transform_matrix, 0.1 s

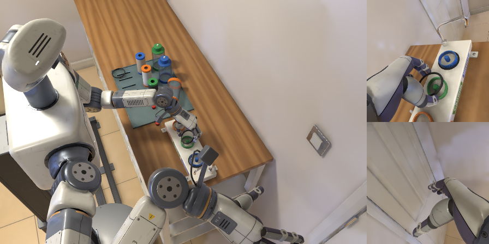R 435 -503 666, 88 0 -48, 6 -99 12, 96, tips 15 -12 123, 21 106 124, 4 106 125, -13 107 122, -28 104 102. L 500 77 89, 0 -10 -99, -72 69 -7, 56, tips 15 -11 125, 24 -82 126, 6 -81 125, -10 -41 64, -21 -40 58. Base. Camera 183 -637 1269, 23 54 -81, 93 -37 1
right matrix: 0.477 0.060 0.877 0.435 0.131 -0.991 -0.004 -0.503 0.869 0.117 -0.481 0.666; gripper: 0.096; thumb: 0.015 -0.012 0.123; index: 0.021 0.106 0.124; middle: 0.004 0.106 0.125; ring: -0.013 0.107 0.122; little: -0.028 0.104 0.102
left matrix: -0.690 -0.724 0.000 0.500 -0.720 0.686 -0.105 0.077 0.076 -0.072 -0.995 0.089; gripper: 0.056; thumb: 0.015 -0.011 0.125; index: 0.024 -0.082 0.126; middle: 0.006 -0.081 0.125; ring: -0.010 -0.041 0.064; little: -0.021 -0.040 0.058
base: 0.000 0.000 0.000

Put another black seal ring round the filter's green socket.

right matrix: 0.477 0.060 0.877 0.435 0.131 -0.991 -0.004 -0.504 0.869 0.116 -0.481 0.666
left matrix: -0.693 -0.721 -0.018 0.501 -0.718 0.692 -0.081 0.078 0.071 -0.043 -0.997 0.077; gripper: 0.055; thumb: 0.015 -0.012 0.125; middle: 0.006 -0.080 0.125; little: -0.021 -0.039 0.057
